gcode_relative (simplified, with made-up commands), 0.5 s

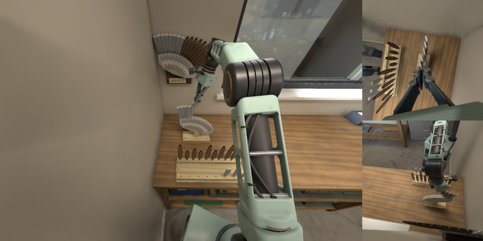R 549 318 319, -15 19 -97, 68 73 3, 2. Base. Head 24 45. Camera -6 168 736, 65 29 -71, 41 -91 0

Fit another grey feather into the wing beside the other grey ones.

G91 G1 X-0.7 Y1.0 Z-9.0 A0.1 B-0.2 C0.0 S0.0
